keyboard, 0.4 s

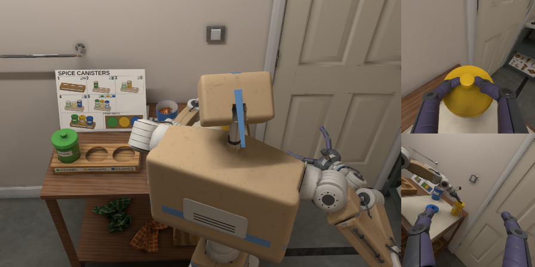R 393 1083 1071, -46 7 89, 79 -43 44, 126, tips 0 -74 146, 0 74 147. L 160 1288 1531, 53 51 67, 78 0 -62, 21, tips 0 18 145, 0 -20 146. Base. Camera 1457, 1 70 72, 100 -1 0

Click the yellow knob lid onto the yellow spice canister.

R> s2 L> a2 f11 s2 x15
